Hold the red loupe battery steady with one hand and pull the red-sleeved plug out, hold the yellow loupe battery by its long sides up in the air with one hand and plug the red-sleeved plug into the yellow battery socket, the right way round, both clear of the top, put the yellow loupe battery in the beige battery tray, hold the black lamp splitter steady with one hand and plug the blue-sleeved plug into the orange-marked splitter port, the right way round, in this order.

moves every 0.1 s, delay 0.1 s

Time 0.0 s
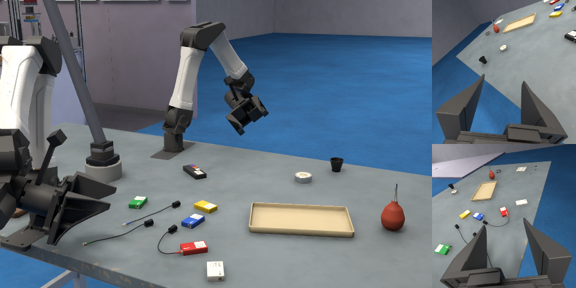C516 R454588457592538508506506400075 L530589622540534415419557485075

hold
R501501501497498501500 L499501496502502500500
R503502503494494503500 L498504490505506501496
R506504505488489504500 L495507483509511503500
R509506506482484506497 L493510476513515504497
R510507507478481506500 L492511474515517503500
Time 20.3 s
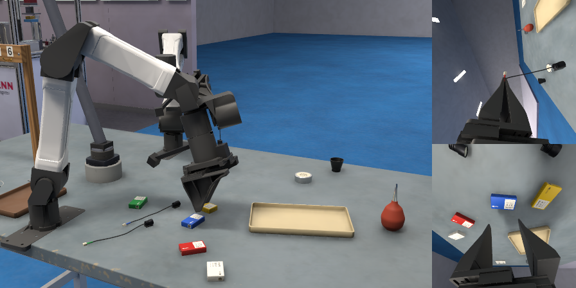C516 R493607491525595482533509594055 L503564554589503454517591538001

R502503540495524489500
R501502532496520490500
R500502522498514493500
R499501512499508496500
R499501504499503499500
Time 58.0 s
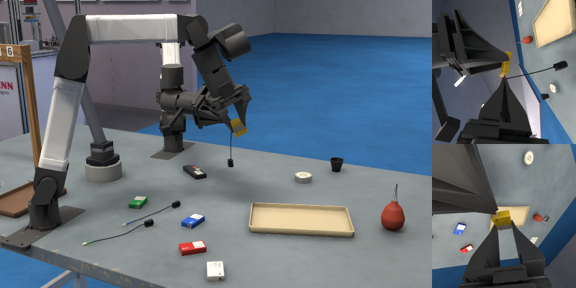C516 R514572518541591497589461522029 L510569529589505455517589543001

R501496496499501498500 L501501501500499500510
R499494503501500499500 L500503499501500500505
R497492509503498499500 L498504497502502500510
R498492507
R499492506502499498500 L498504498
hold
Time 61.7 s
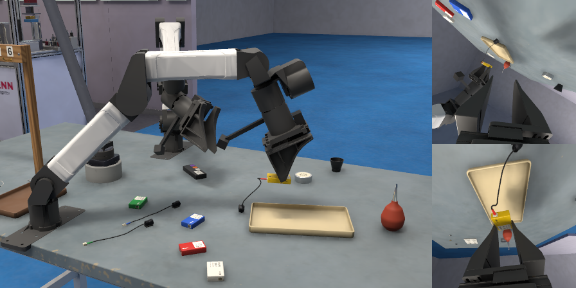C516 R537593492539592496507502600029 L498592540566546441551530581042

R517525500500500496500 L495511516515511502500
R521529499 L494510517515511502503
R518534497500500500500 L492509518514512503500
R518530498 L492509519514512504503
R512528499 L492508520514512504500
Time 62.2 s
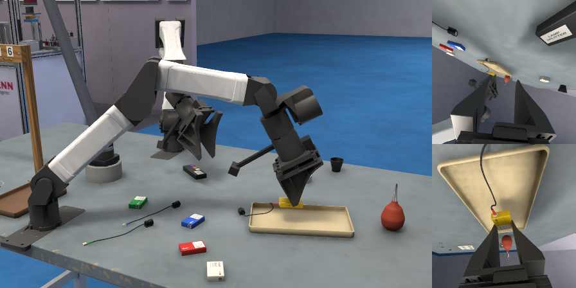C516 R545607492543590496508501600029 L495598548553564444565511575050

R508525499 L491508520513512504500
R504518499 L490507522513512505500
R501512499500500500510 L489506522512512506505
R499508498500500501508 L489504522512512506500
R497507499500499503507 L489502522511513506500
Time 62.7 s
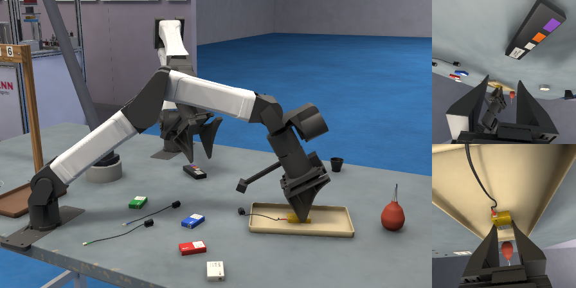C516 R549615492546589496508501600039 L490603559536580452579501561058

R497504498 L490500518509511506500
L492499514506508505500
R498504500
R498504500501500501500
L500498500
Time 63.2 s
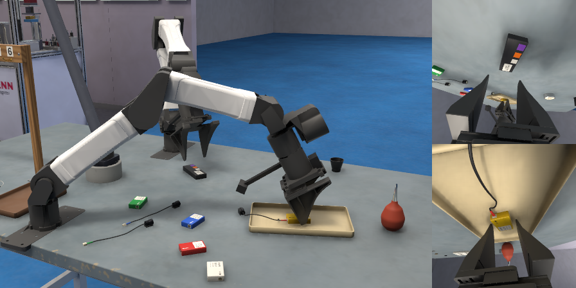C516 R549616492544590496507501600046 L486604567522589459588500548058

hold
hold
hold
R497494500
R495484500500500500500
R492473499500500500500
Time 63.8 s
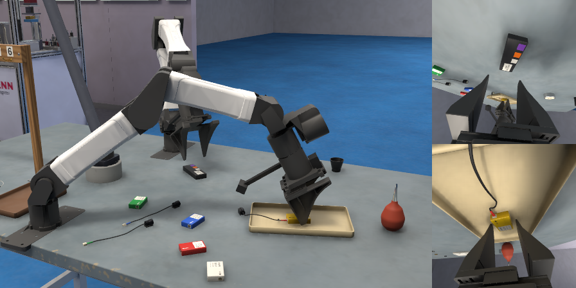C516 R548615492544590496507500600046 L486604567522589459587500548058

R488465499499499501503
R477468499498495503500
R466475499496491506503
R456482500495489508500
R453488502495489509500
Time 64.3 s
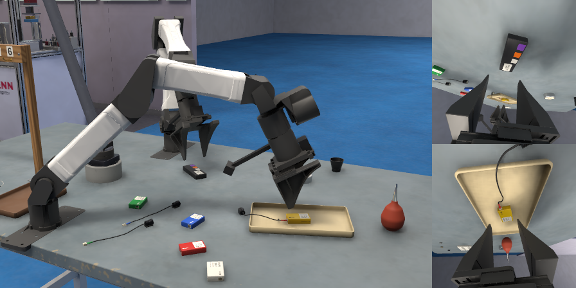C516 R539603491540592496501504600052 L486604567522589459587500548058

R446490501496489511500
R445490499496488511505
R442490498496488510500
R442491498497488509500
R440494498497488509500
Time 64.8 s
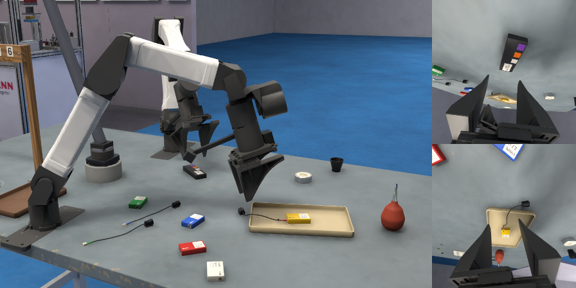C516 R515599491526596496481510598057 L486604567522589459587500548058

R440497497497489509505
R439500497498489510500
R440502496498489509500
R440503495498488509500
R440505496499489509505
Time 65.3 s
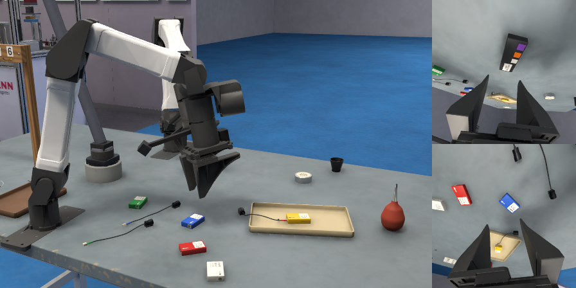C516 R487599489513599495461510592062 L486604567522589459587500548058

R441508495499489509500
R441510495499489508500
R442512495499489508500
R443512495500490508503
R453511497500492507500
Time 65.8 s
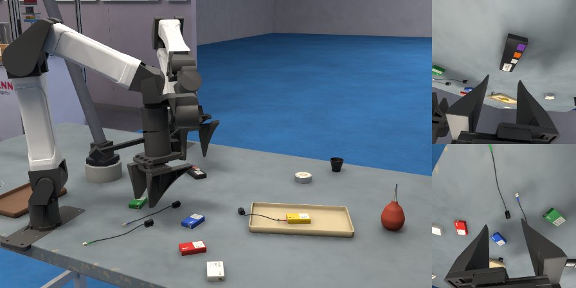C516 R458603485500600494444505582067 L486604567522589459587500548058

R465509499500494505500
R481505500500496503500
R491502500500498502500
hold
hold
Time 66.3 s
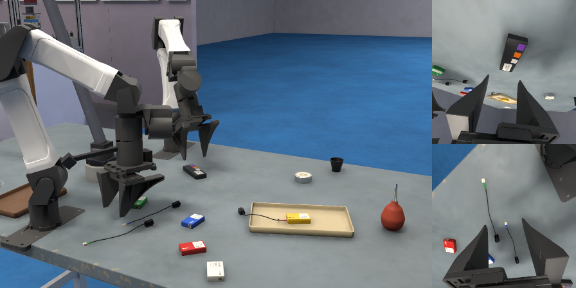C516 R445607484494600493436501577070 L486604567522589459587500548058

R499506504500498501482
R501512507501496502460
R503518510501493502460
R506522512501492501482
R507521511
R507518509
